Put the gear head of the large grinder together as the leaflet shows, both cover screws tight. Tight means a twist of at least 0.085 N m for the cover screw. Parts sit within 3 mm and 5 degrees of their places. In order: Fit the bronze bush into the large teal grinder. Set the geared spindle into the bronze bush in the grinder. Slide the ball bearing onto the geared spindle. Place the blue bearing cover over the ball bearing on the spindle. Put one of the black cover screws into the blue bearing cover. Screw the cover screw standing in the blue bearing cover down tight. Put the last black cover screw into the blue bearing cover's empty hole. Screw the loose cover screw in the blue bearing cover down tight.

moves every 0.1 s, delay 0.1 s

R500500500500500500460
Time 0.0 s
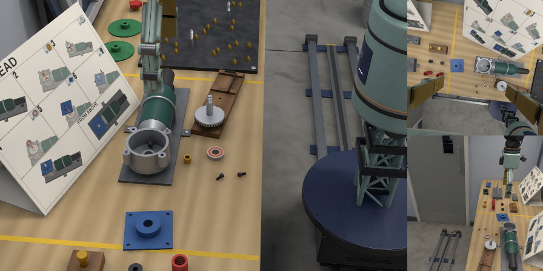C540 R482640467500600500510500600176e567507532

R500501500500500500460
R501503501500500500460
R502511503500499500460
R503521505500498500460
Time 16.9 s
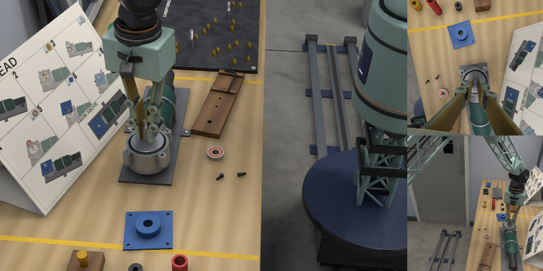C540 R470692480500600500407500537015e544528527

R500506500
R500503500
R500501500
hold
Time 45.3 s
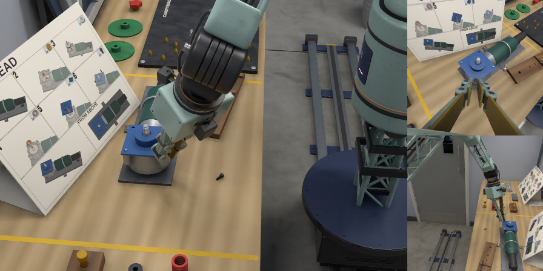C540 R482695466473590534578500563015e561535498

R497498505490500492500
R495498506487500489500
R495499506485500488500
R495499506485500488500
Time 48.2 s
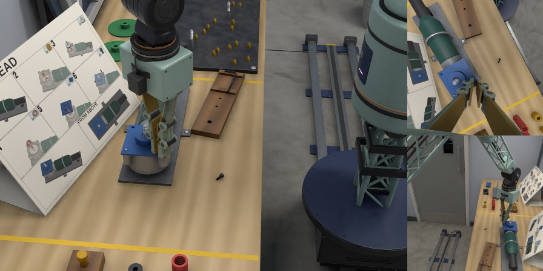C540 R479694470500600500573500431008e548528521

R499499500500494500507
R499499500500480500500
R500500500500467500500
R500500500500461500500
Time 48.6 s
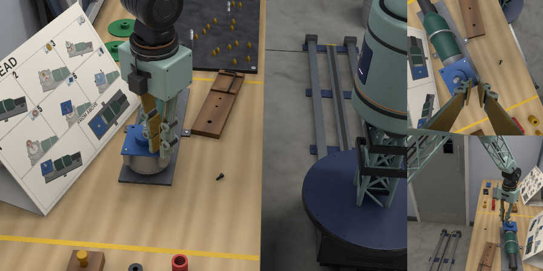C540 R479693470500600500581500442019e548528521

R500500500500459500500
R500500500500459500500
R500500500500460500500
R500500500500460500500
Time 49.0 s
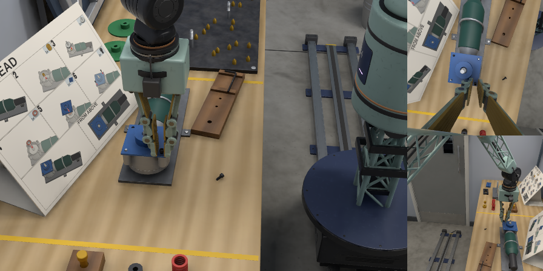C540 R479693470500600500600500505015e548528521

R500500500500460500500
R500500500500460500500
R500500500500460500500
R500500500500460500500
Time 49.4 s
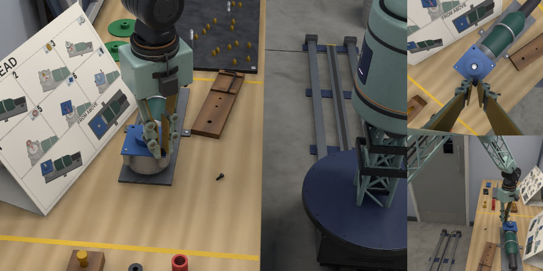C540 R479693470500600500584500555015e548528521

R500500500500460500500
R500500500500460500500
R500500500500460500500
R500500500500460500500
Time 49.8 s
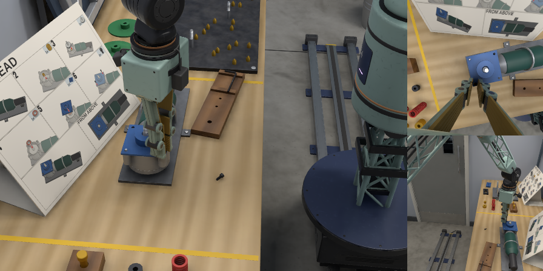C540 R479693469500600500538500593015e548528521

R500500500500460500500
R500500500500460500500
R500500500500460500500
R500500500500460500500
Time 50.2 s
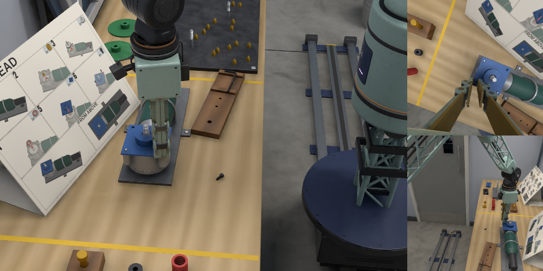C540 R479693469500600500478500598015e548528521

R500500500501460500500
R500500500501460500500
R500500500500460500500
R500500500500460500500
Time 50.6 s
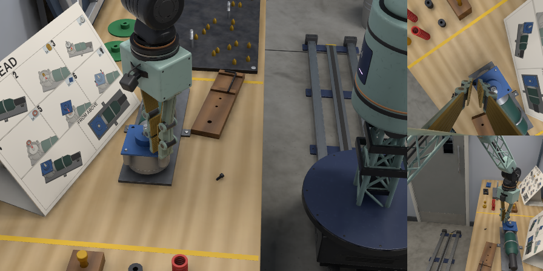C540 R479693469500600500427500568015e548528521

R500500500500460500500
R500500500500460500500
R500500501500460500500
R500500500500460500500
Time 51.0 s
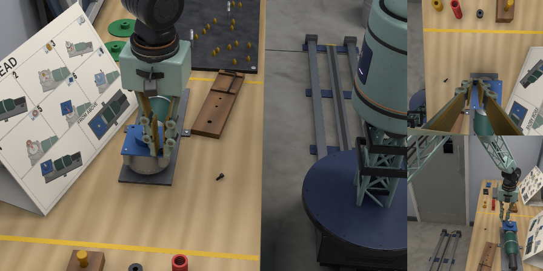C540 R479693469500600500401500514015e548528521

R500500500500460500500
R500500500500460500500
R500500500500460500500
R500500500500460500500
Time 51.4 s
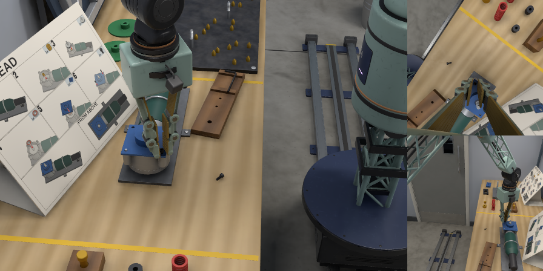C540 R479693470500600500410500455015e548528521

R500500500500460500500
R500500500500460500500
R500500500500460500500
R500500500500460500500
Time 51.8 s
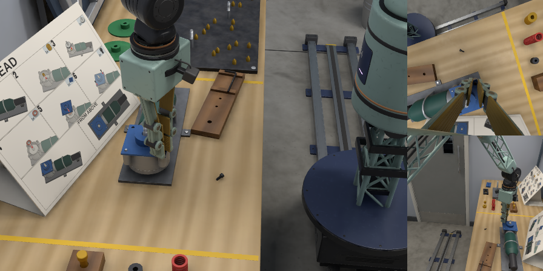C540 R479693470500600500452500412015e548528521

R500500500500460500500
R500500500500460500500
R500500500500460500500
R500500500500465500484
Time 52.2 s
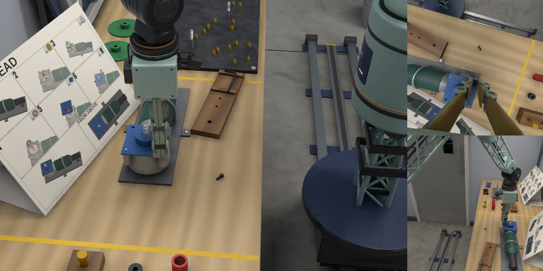C540 R479693470500600500510500401015e548528521

R500500500500494500500
R500500500500524500500
R500500500500539500500
R500500500500540500500
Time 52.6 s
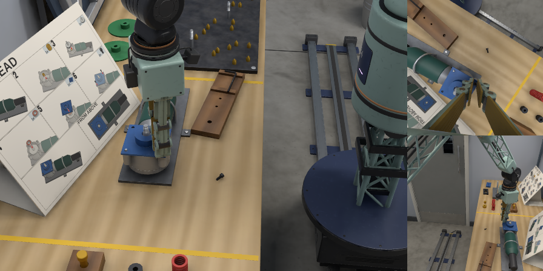C540 R479693469500600500522500402009e548528521

R500500500500541500500
R500500500500541500500
R500500500500540500500
R500500500500540500500
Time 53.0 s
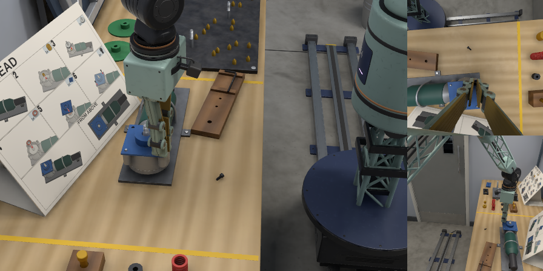C540 R479693469500600500461500408008e548528521

R500500500500540500500
R500500500500540500500
R500500500500540500500
R499500500500540500500
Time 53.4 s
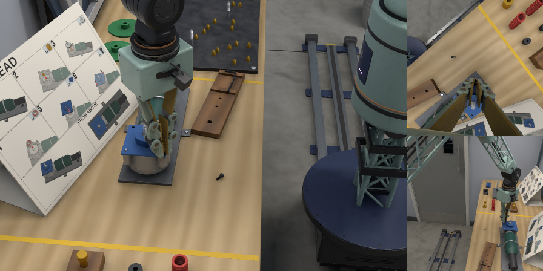C540 R479693470500600500416500446008e548528521

R499500500500540500500
R499500500500540500500
R500500500500541500500
R499500500500541500500
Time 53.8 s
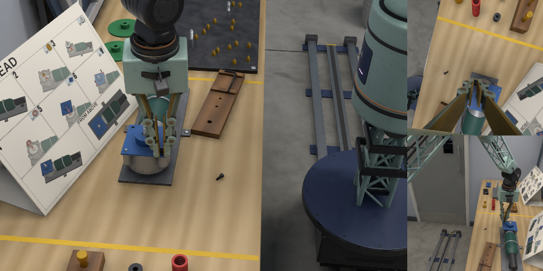C540 R479694470500600500401500511008e548528521

R499500500500540500500
R499500500500540500500
R499500500500540500500
R499500500500540500500
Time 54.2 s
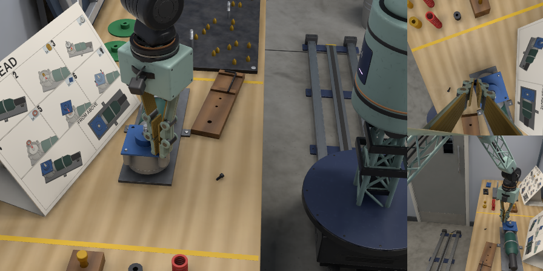C540 R479694469500600500420500560008e548528521

R499500500500540501500
R499500500500540501500
R499500500500540500500
R499500500499541500500
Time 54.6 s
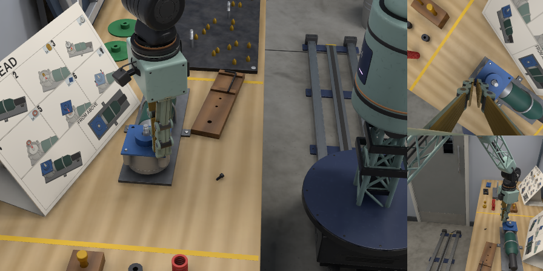C540 R479694469500600500468499595008e548528520

R499500500500541500500
R499500500500540500500
R499500500500540500500
R499500501500540501500
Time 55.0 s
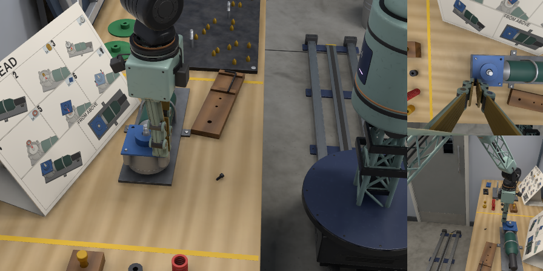C540 R479694469501600500528499596008e548529521

R499500500500540501500
R499500500500540500500
R499500500500540500500
R499500501500541500500
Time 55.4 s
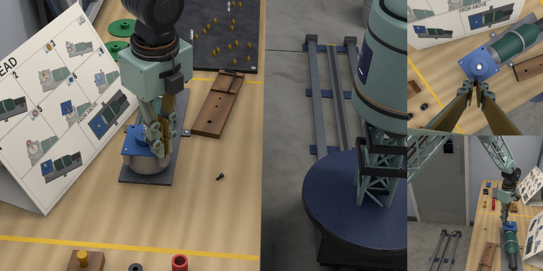C540 R479694469500600500578500563008e548528521

R499500501500540501500
R499500501500540500500
R500500500500540500500
R499500500500541500500
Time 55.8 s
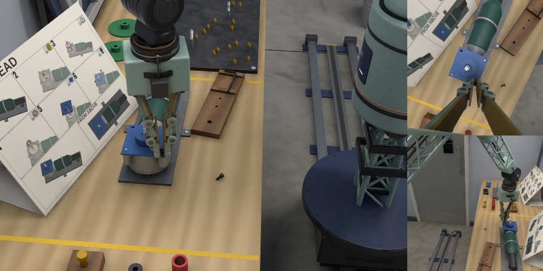C540 R479694469500600500600500508008e548528521

R500500500500541501500
R499500501500540500500
R499500501500537500500
R499500501500523500500
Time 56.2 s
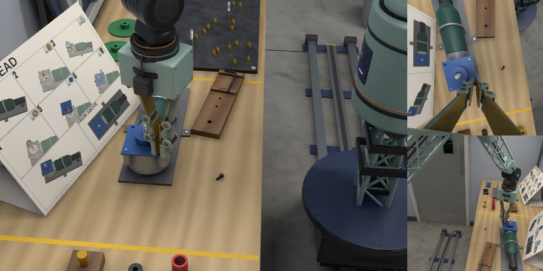C540 R479694469500600500586500449008e548528521

hold
R500500500500501500500
hold
R500500500500499500510
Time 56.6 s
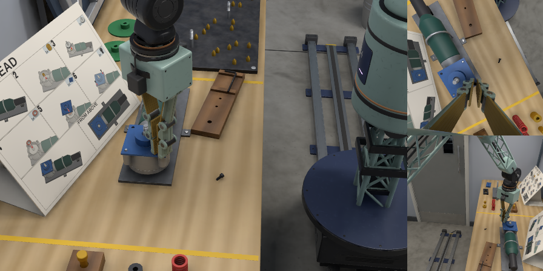C540 R479694469500600500573500432008e548528521

R499500501500498500507
R499500501500494500500
R500500501500481500500
R500500500500467500500
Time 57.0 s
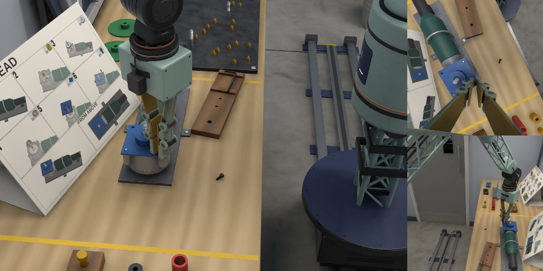C540 R479694470500600500576500435018e548528521

R500500499500460501500
R500500500500460500500
R501499500500460500500
R500500500500460500500
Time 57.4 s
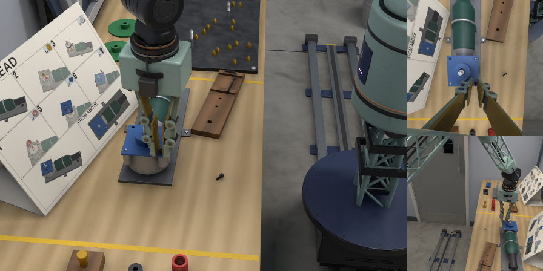C540 R479694470500600500599500483015e548528521

R500500500500460500500
R500500500500460500500
R500500500500459500500
R500500500500459500500
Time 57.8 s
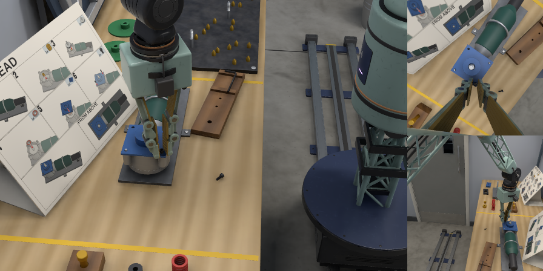C540 R479694470500600500591500542015e548528521

R500500500500459500500
R500500500500460500500
R500500500500460500500
R500500500500460500500
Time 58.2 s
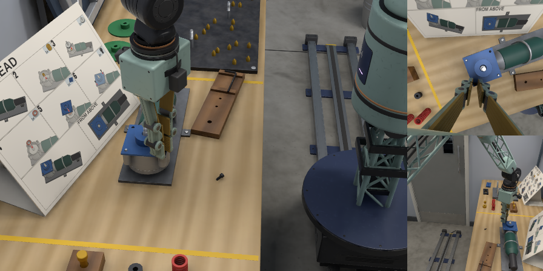C540 R479693470500600500549500587015e548528521

R500500500500460500500
R500500500500460500500
R500500500500460500500
R500500500500460500500
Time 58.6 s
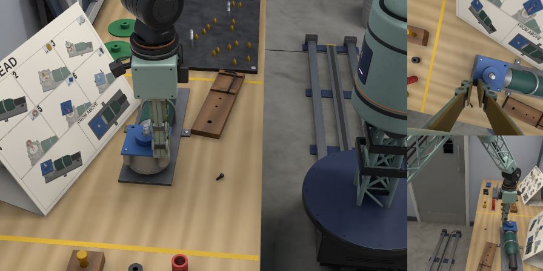C540 R479694470500600500491500600015e548528521

R500500500500460500500
R500500500500459500500
R500500500500459500500
R500500500500459500500
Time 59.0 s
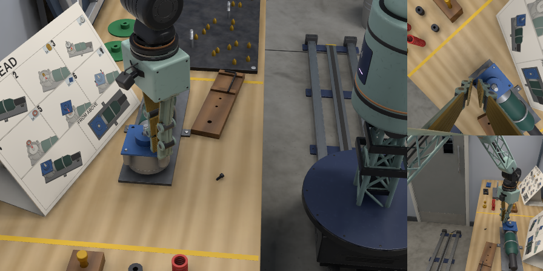C540 R479694470500600500436500577015e548528521

R500500500500460500500
R500500500500460500500
R500500500500460501500
R499501500500460500500
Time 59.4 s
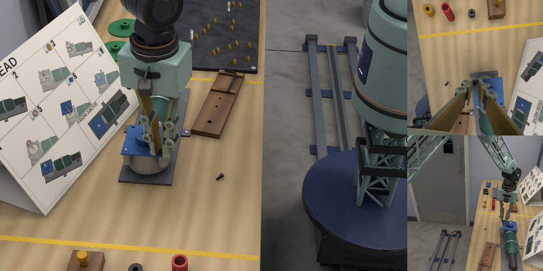C540 R479693470500600500404500526015e548528521

R500500500500459500500
R500500500500459500500
R501499500500459500500
R500500500500459500500
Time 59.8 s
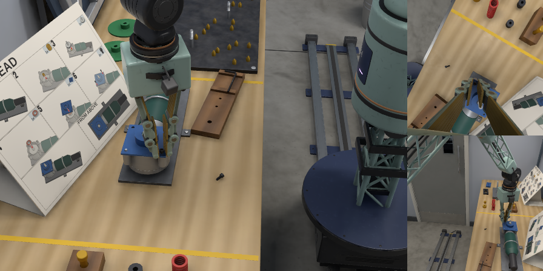C540 R479694470500600500406500466015e548528521

R500500500500460500500
R500500500500461500500
R500500500500461500500
R500500500500460500500
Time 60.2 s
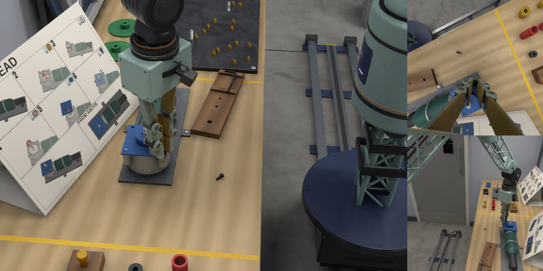C540 R479693470500600500442500418015e548528521

R500500500500460500500
R500500500500460500500
R500500500500460500500
R500500500500459500500
